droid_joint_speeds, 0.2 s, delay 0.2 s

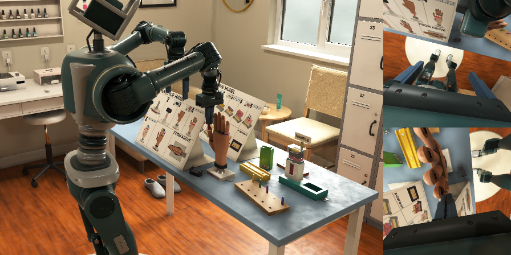R joints 109 -6 -123 71 122 -66 143, 479 61 219, 0 0 -100, -98 -19 0, 2. L joints 112 30 -90 118 -68 91 -79, 334 65 356, 0 0 -100, 21 -98 0, 110. Torso joints 495. Base. Camera -262 -1443 806, 38 86 -35, 92 -40 1

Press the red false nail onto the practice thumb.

[0.02, 0.01, 0.02, -0.02, 0.01, -0.04, -0.02, 1.00, -0.01, 0.00, -0.01, -0.01, -0.01, 0.00, -0.01, 0.00, 0.002, 0.000, 0.000, 0.00]
